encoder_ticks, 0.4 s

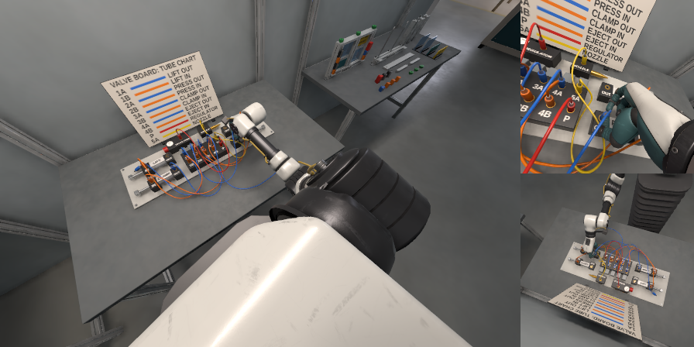R joints 13 23 90 23 -63 25, 529 -363 64, 8 25 -97, 94 -34 -1, 4, tips 19 33 106, 19 59 107, 7 45 63, -10 42 56, -22 42 51. Torso joints 429. Base. Head -45 60. Camera 41 -52 694, 35 -35 -87, -71 -71 0
2195,2313,3072,2307,1327,2330,4,19,33,106,19,59,107,7,45,63,-10,42,56,-22,42,51,429,0,0,2048,1537,2730

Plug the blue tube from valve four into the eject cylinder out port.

2201,2337,3132,2306,1263,2337,10,18,30,106,17,64,107,7,43,70,-10,41,60,-22,40,55,429,0,0,2048,1537,2730
